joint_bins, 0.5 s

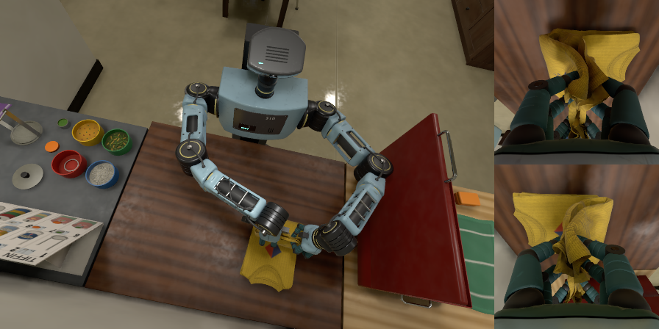R joints 102 -1 -81 57 99 -94 -110, 517 80 960, 3 17 -98, -99 17 0, 3, tips 18 -18 129, 19 1 126, -19 7 129, -19 -12 129. L joints 102 39 -85 78 -74 99 33, 532 179 959, -3 -17 -98, 99 -16 0, 2, tips 19 18 129, 19 0 125, -19 -8 130, -19 12 129. Torso joints 556. Base. Camera 622 -75 1783, -39 6 -92, -10 99 10

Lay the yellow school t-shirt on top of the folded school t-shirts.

123 125 124 117 120 134 118 0 128 128 128 128 128 128 128 128 128 128 128 128 122 121 126 116 122 119 120 0 128 128 128 128 128 128 128 128 128 128 128 128 128 128 128 128
